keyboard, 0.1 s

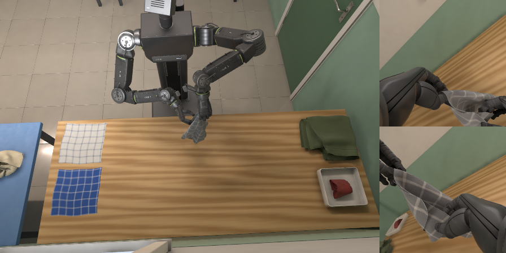R 30 1205 546, 95 27 -13, -18 17 -97, 5, tips 13 33 104, 17 49 105, 3 51 105, -10 50 102, -23 52 92. L 55 1090 506, 0 100 0, -16 0 99, 0, tips 12 -40 102, 18 -48 105, 3 -47 104, -10 -44 102, -23 -45 91. Base. Camera 2217, 0 92 38, 100 0 0

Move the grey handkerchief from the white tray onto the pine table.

R> ring 0 -1 0 little 0 -2 0
